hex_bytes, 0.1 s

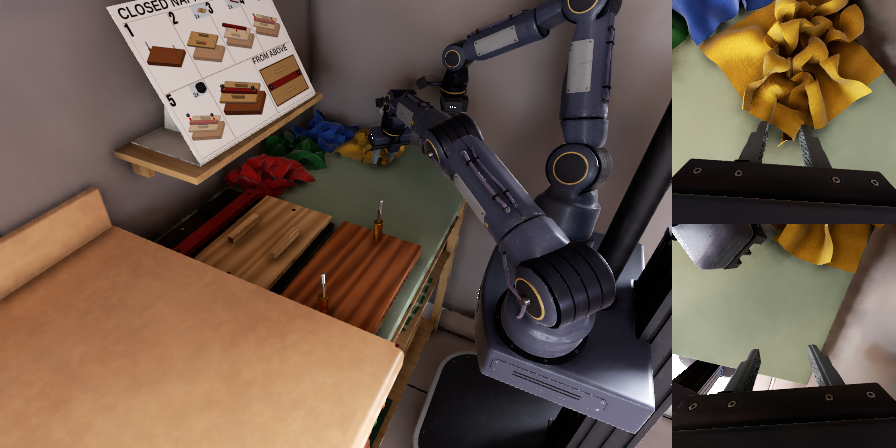R 322 578 1178, 0 100 0, 12 0 99, 60. L 148 657 1178, -12 92 37, 95 0 32, 39. Base. Camera 680, 1 61 79, 100 -1 0

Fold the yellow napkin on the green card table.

8008008008008008007447E37FE823800800800A49800800800
